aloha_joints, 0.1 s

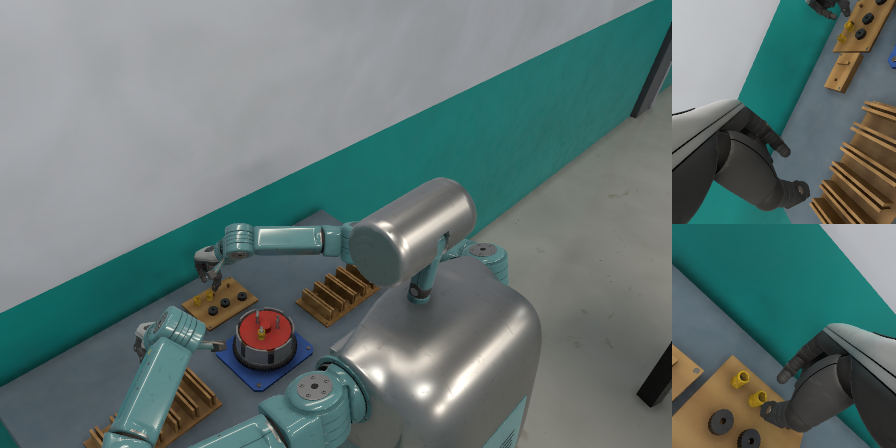R joints 80 -3 -74 53 35 -70 56, 650 30 75, 0 0 -100, 100 3 0, 14, tips 15 26 124, 15 68 125, 7 43 74. L joints 84 82 -66 138 61 -78 37, 429 333 203, 7 26 -96, -97 25 0, 21, tips 15 -22 125, 15 -72 126, 6 -43 74. Torso joints 280. Base. Camera -261 653 1142, 50 -61 -62, -72 -69 9
[1.470, 1.439, -1.152, 2.416, 1.069, -1.364, 0.654, 0.22, 0.015, -0.022, 0.125, 0.015, -0.072, 0.126, 0.006, -0.043, 0.074, 1.399, -0.056, -1.285, 0.931, 0.611, -1.226, 0.985, 0.15, 0.015, 0.026, 0.124, 0.015, 0.068, 0.125, 0.007, 0.043, 0.074, 0.280, 0.000, 0.000, 0.000]

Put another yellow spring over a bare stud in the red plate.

[1.469, 1.440, -1.153, 2.417, 1.068, -1.362, 0.655, 0.21, 0.015, -0.022, 0.125, 0.015, -0.072, 0.126, 0.006, -0.044, 0.074, 1.407, -0.076, -1.345, 0.862, 0.636, -1.167, 1.011, 0.15, 0.015, 0.026, 0.124, 0.015, 0.068, 0.125, 0.006, 0.043, 0.074, 0.280, 0.000, 0.000, 0.000]
